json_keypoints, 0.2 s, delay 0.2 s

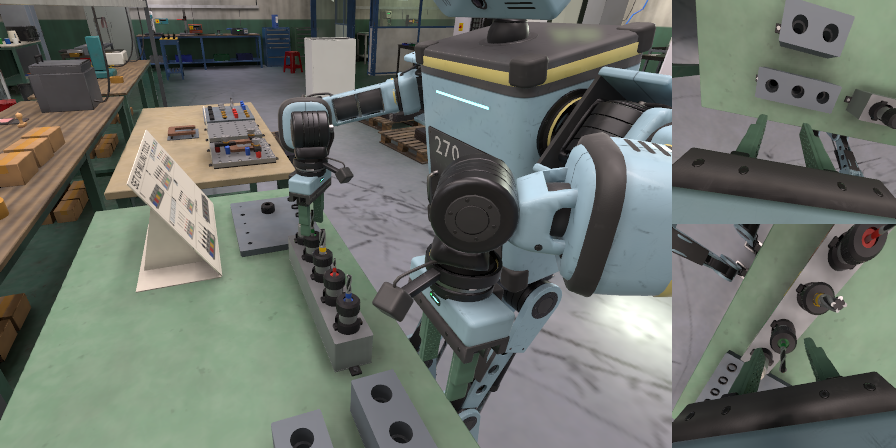R 398 -76 1000, 0 0 -100, 65 76 0, 55. L 378 401 1058, 0 0 -100, -1 -100 0, 46. Base. Camera 592 655 1413, -28 -83 -48, -95 32 1
{"right": {"points": [397.9, -76.5, 1120.2, 373.5, -105.0, 1000.1, 422.7, -47.8, 1000.3]}, "left": {"points": [378.0, 400.8, 1178.2, 377.6, 367.7, 1058.1, 378.3, 434.0, 1058.2]}, "base": [0.0, 0.0, 0.000]}

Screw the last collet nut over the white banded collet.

{"right": {"points": [402.8, -110.7, 1186.6, 385.4, -143.3, 1066.4, 419.9, -76.2, 1066.9]}, "left": {"points": [377.8, 400.9, 1177.5, 377.4, 367.9, 1057.5, 378.2, 434.2, 1057.6]}, "base": [-0.1, 0.1, 0.000]}
